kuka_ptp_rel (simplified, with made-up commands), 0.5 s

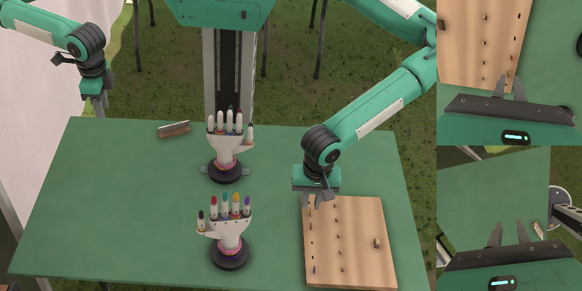R joints 72 62 -79 129 -99 91 -28, 435 -259 198, -1 1 -100, -100 -8 1, 31. L joints 78 53 -102 101 -102 70 57, 558 302 65, 0 1 -100, 10 -100 -1, 18. Torso joints 661. Base. Camera 1388 207 1094, -69 -12 -71, -16 99 -1

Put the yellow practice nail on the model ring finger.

L: PTP_REL {A1 -1.09, A2 -0.36, A3 -0.22, A4 -0.89, A5 -0.70, A6 -1.03, A7 -0.18}
